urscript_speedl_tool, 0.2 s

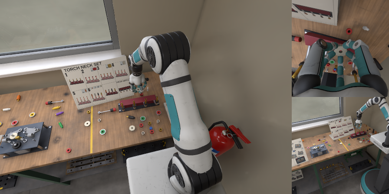R -53 732 625, 0 100 0, 91 0 -42, 32, tips 0 -23 146, 22 -7 146, 15 20 146, -14 20 146, -22 -7 146. Base. Camera 1701, 0 80 60, 100 0 0

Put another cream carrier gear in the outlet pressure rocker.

speedl(in_tool([0.004, 0.004, 0.000, 0.00, 0.00, 0.00]), a=5)
rq_move(228)
set_thumb([0.000, 0.000, 0.000])
set_index([0.000, 0.000, 0.000])
set_middle([0.000, 0.000, 0.000])
set_ring([0.000, 0.000, 0.000])
set_little([0.000, 0.000, 0.000])
set_base([-0.001, 0.035, 0.00])
